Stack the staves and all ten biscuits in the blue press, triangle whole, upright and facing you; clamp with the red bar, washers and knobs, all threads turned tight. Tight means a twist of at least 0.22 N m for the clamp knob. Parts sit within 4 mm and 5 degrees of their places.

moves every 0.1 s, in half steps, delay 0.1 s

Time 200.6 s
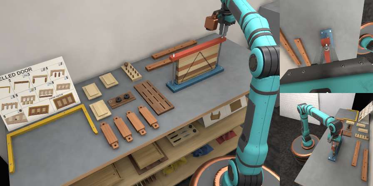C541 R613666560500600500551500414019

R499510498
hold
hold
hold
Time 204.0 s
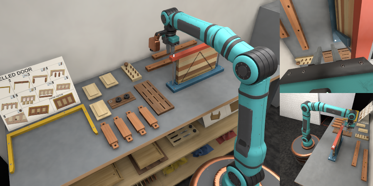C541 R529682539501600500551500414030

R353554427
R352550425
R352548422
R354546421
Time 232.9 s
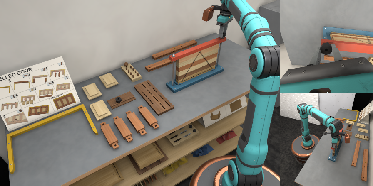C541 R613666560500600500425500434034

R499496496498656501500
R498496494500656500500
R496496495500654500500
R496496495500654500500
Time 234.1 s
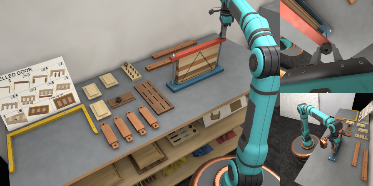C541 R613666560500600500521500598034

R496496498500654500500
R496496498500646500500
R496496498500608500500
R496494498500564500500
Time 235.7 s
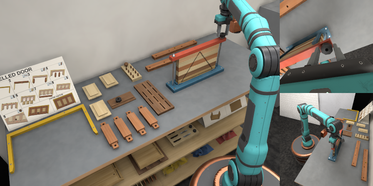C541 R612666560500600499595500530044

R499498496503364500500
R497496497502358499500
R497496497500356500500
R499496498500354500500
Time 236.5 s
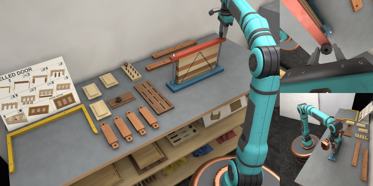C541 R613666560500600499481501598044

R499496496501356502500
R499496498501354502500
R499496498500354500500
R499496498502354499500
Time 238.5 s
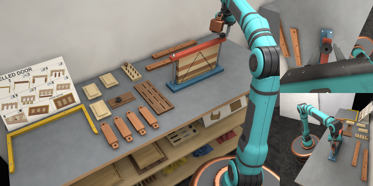C541 R613666560500600500580501440044

hold
hold
R499496496500500500460
R500496497500500500460
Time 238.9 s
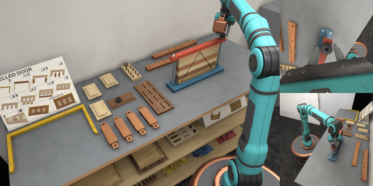C541 R612666560500600500586500449044

R500498497500500500460
hold
R499498498501508502500
R497498497501546502500
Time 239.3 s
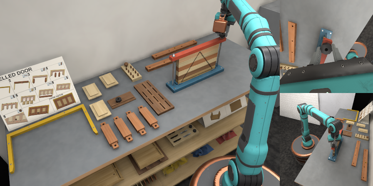C541 R613666560500600500586500449034

R497498497500592500500
R497498497500628500500
R497496497500646500500
R497496497500652500500
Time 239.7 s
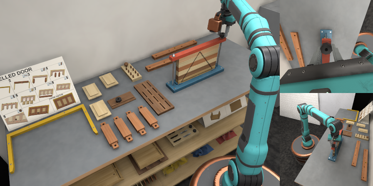C541 R613666560500600500561500421034

R497496497500654500500
R497496497500654500500
R499496496500654500500
R499496496500654500500
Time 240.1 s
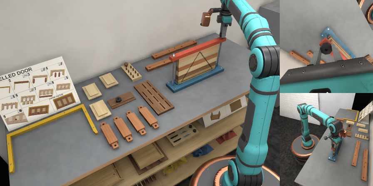C541 R613666560500600500484500401034

R499496496500654500500
R499496496500656500500
R499496496500656500500
R499496496500656500500
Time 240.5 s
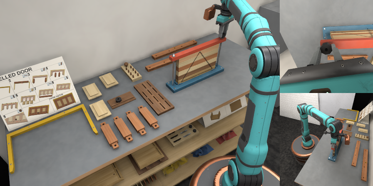C541 R613666560500600500416500445034

R499496496499654498500
R496496495499654498500
R496496495499654498500
R496496495500654500500
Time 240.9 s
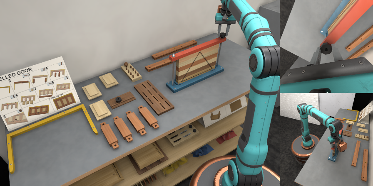C541 R613666560500600500403500526034

R496496495500654500500
R496496495500654500500
R496496495498656501500
R496496495498656501500
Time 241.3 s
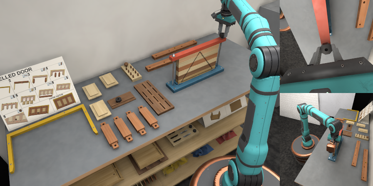C541 R613666560500600500454500589034

R496496495498656501500
R496496495498654501500
R497494497498654501500
R496494498498654501500
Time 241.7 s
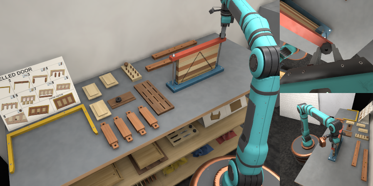C541 R613666560500600500536500593034

R496494498498646501500
R496494498500608500500
R496494498500564500500
hold
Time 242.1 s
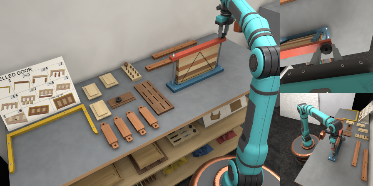C541 R613666560500600500591500541034

hold
hold
hold
R497494497500498500510
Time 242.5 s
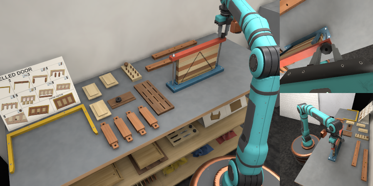C541 R613666560500600500595500530034

hold
hold
hold
R500498497501492502500
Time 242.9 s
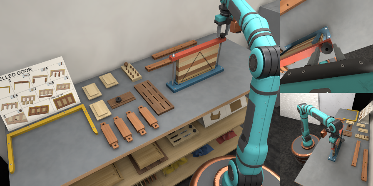C541 R612666560500600500595500530044

R499498498501456502500
R499498498500414500500
R497498497500380500500
R497498497500364500500
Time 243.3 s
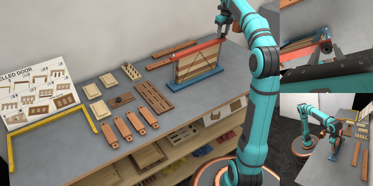C541 R613666560500600500588500547044

R497496497500358500500
R500496497500356500500
R500496497502354499500
R500498497502354499500
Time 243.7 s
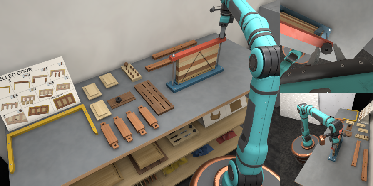C541 R612666560500600500533501594044

R497498497502354499500
R497498497500356500500
R497498497500356500500
R500496497501356502500
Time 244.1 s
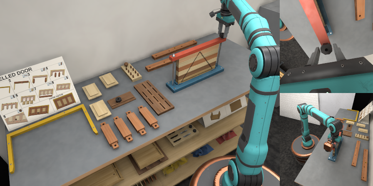C541 R612666560500600500457500590044

R500496497501356502500
R500496497501356502500
R499498498500354500500
R497498497500354500500
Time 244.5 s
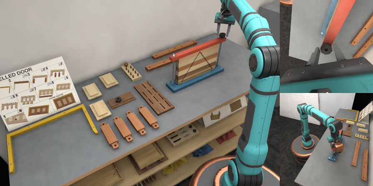C541 R613666560500600500406500534044

R497498497500354500500
R499496496501356502500
R500496497501356502500
R500496497501356502500
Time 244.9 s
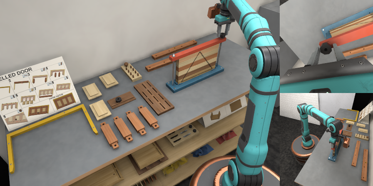C541 R612666560500600500410500457044

R499498498500356500500
R499498498500354500500
R499498498500354500500
R500498497500354500500
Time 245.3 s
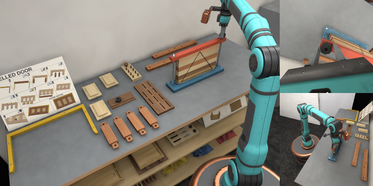C541 R613666560500600500466500406044

R499496496500356500500
R499496496500356500500
R497496497500356500500
R499498498500362500500
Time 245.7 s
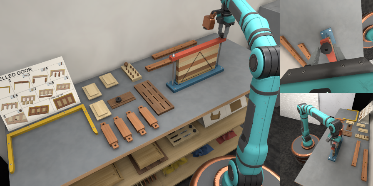C541 R613666560500600500543500410044

R499498498500398500500
hold
R499496498499476498500
hold
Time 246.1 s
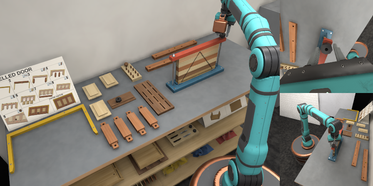C541 R613666560499600500587501451044

hold
R499498496500500500460
R499498496500500500460
R499498496500500500464
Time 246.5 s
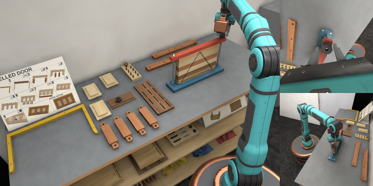C541 R613666560500600500589500454036

R497498497
R497498497500508500500
R497498497500546500500
R497498497500592500500
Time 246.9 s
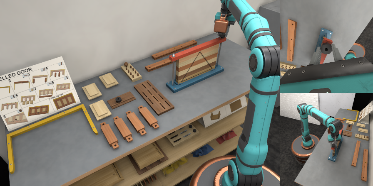C541 R613666560500600500588500452034

R497498497500630500500
R497498497500648500500
R497498497500652500500
R497498497500654500500
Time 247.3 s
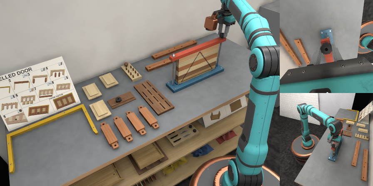C541 R613666560500600500540500409034

R497498497500656500500
R497498497500656500500
R497498497500656500500
R497498497500656500500
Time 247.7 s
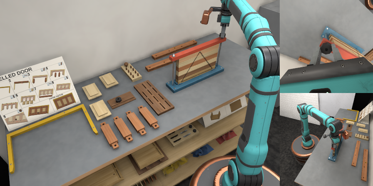C541 R613666560500600500460500408034

R497498497500656500500
R497498497500656500500
R497496497499656498500
R497496497499656498500
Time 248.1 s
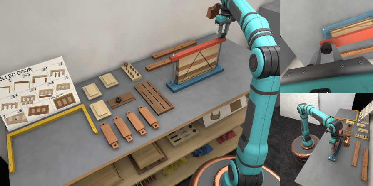C541 R613666560500600500405500469034

R497496497500656500500
R497496497500656500500
R497496497500656500500
R497496497498656501500
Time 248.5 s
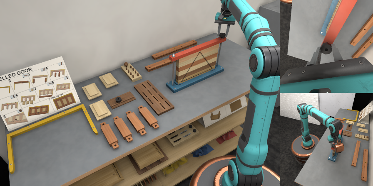C541 R613666560500600500413500549034

R497496497498656501500
R497496497498656501500
R497496497498656501500
R497496497498656501500
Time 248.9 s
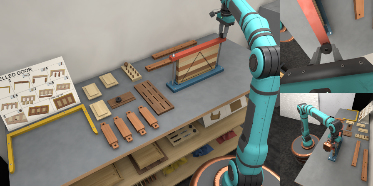C541 R613666560500600500478500598034

R497496497498656501500
R497496497498656501500
R497496497500656500500
R497496497500648500500
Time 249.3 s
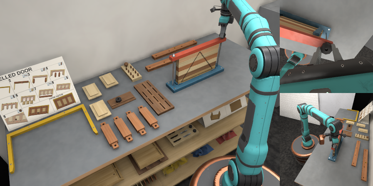C541 R613666560500600500558500581034

R497496497501608502500
R497496497501562502500
hold
hold
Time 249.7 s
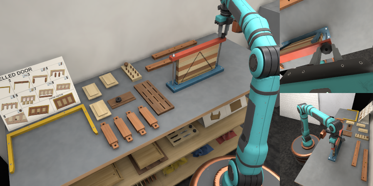C541 R613666560500600500593500537034

hold
hold
R497496497501500502514
hold
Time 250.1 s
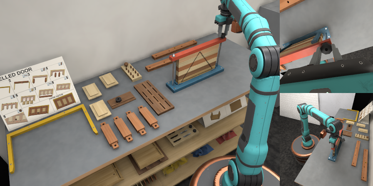C541 R613666560500600500594500535036

hold
hold
R499494498
R497474497
R497450497
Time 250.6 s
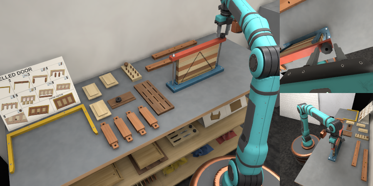C541 R613666560500600500594500535048

R487420497500496500500
R470400499500490500500
R429410499500472500500
R387434498500452500500
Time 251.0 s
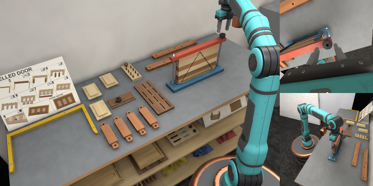C541 R611656560500600500593500537048

R354460493500434500500
R340478489500424500500
R341492484500416500500
R343504477500410500500
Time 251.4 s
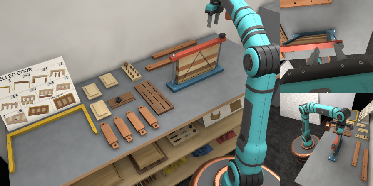C541 R595648560500600500581500558048

R350514469500406500500
R356524464500402500500
R365534459500400503500
R372546455500398503500
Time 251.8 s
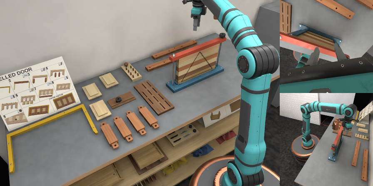C541 R569650556501600500539500592048

R381554450500396503500
R387562445501396502500
R395564442501394502500
R398566439500394500500
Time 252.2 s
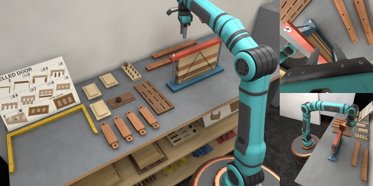C541 R549658549500600500484500599048

R401566440500392500500
R399566441500392500500
R401564440500392503500
R401560440500392503500
